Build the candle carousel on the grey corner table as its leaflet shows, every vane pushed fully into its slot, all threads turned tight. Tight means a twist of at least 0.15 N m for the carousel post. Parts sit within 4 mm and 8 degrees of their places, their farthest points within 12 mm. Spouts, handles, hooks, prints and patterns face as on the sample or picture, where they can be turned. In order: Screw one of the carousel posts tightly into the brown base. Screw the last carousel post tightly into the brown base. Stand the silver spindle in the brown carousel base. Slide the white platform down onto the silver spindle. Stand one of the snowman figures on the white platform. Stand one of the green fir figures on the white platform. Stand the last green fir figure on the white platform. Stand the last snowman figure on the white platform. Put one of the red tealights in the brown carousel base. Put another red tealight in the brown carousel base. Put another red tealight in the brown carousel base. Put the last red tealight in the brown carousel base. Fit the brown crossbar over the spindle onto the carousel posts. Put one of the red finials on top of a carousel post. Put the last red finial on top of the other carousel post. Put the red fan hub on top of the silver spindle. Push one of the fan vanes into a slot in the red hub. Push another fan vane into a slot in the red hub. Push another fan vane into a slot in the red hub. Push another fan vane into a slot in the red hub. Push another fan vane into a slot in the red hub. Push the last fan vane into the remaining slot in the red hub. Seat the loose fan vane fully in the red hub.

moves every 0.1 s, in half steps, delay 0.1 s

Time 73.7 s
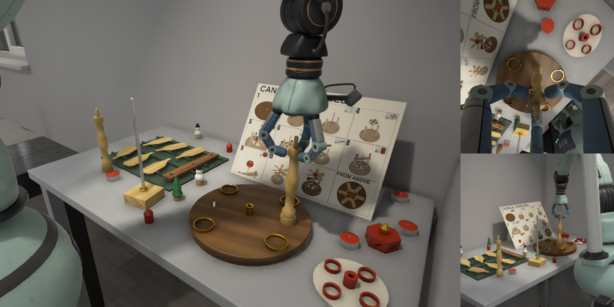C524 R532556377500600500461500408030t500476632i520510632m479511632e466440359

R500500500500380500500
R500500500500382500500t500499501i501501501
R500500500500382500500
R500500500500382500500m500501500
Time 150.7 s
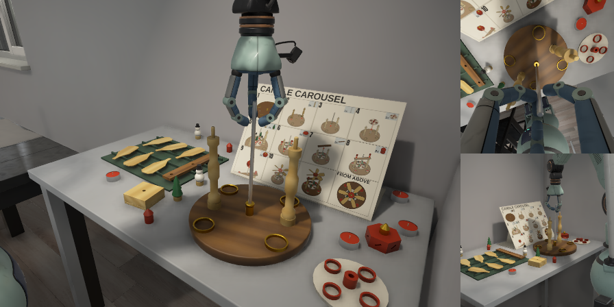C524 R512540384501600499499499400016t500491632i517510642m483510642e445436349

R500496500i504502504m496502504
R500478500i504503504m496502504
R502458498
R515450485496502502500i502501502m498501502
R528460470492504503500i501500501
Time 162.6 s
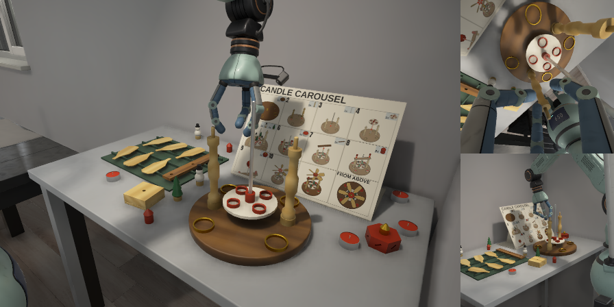C524 R501544398493597478466477409034t500489633i528516647m472516647e447444362

R460464427529502492500
R481498410525502494500
R492512421521500494500
R496510446514500495500
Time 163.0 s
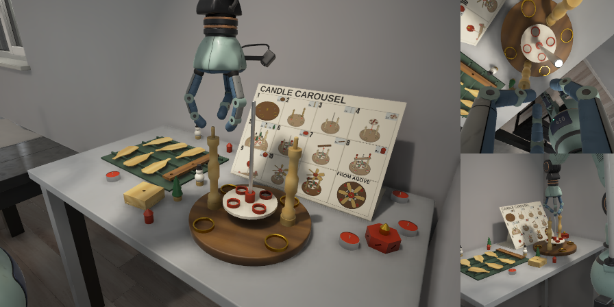C524 R495541382500600498464498407034t500489633i528516647m472516647e435430346

R496506474
R499502492
hold
hold
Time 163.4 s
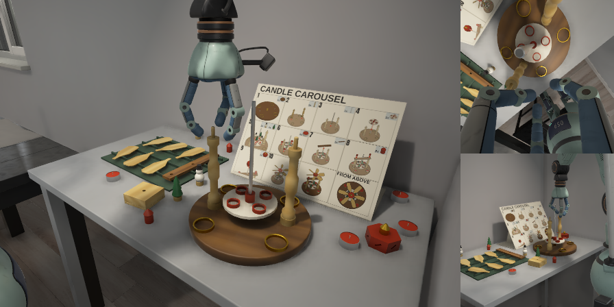C524 R495542378500600501464501407034t500489633i528516647m472516647e433429344

hold
Rt500492507i506504502m494504502
Rt500469516i520512504m480512504
Rt500448517i530518503m470517503
Rt500443508i536521498m464521498
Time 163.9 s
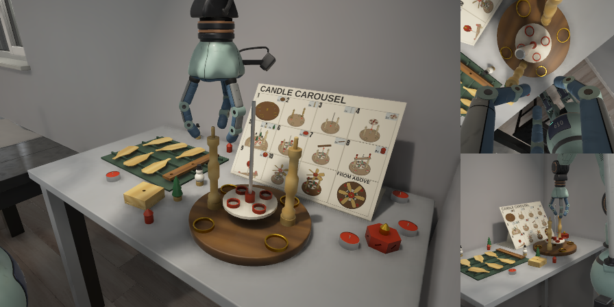C524 R495542378500600500464500407079t500461649i544526651m455526651e433429344

Rt500458499i526515496
Rt500479496i515509496m485509496
Rt500490497
Rt500495498
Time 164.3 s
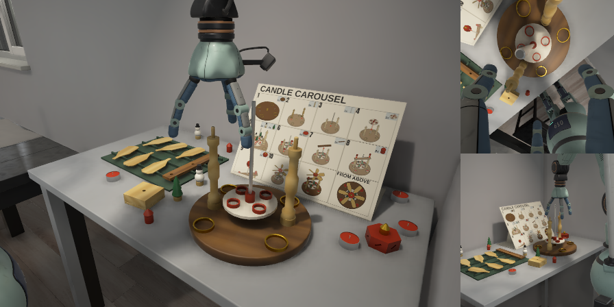C524 R495542378500600500464500407142t500420648i570541647m430541647e433429344

R498498502t500504499i496497499m504497499
R487488509502500500500t500512499i490494499m510494499
R470480520502502500500t500512499
R447496538506506498500t500510499i491495499m509495499
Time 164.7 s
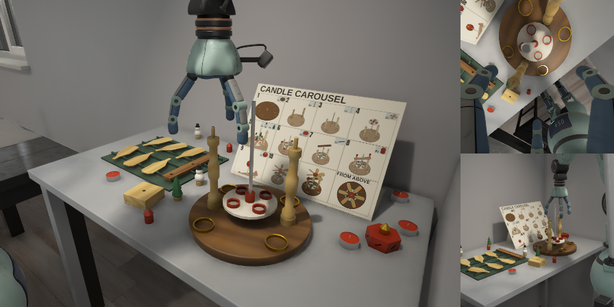C524 R492539381500600501463501407127t500428647i561536647m438536647e431428343

R427522557510510499500t500507500i490494500m510494500
R426544571512512499500t500506500i489494500m511494500
R440558574512512499500t500505500i489493500m511494500
R460570577512512499500t500506500i489494500m511494500
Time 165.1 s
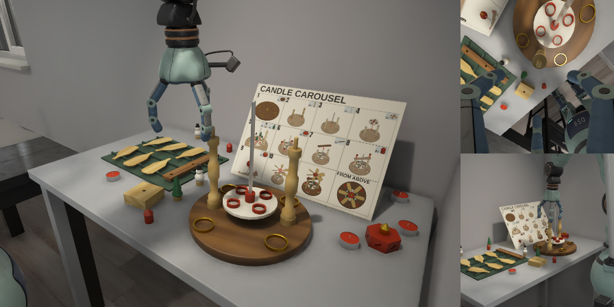C524 R477548395502600509456509411103t500437646i550529646m450529646e428428347

R476574582512512499500t500507500i489494500m511494500
R499570588512512499500t500508500i489494500m511494500
R515566591512512499500t500509500i489494500m510494500
R527564588512510499500t500509500i490494500m510494500
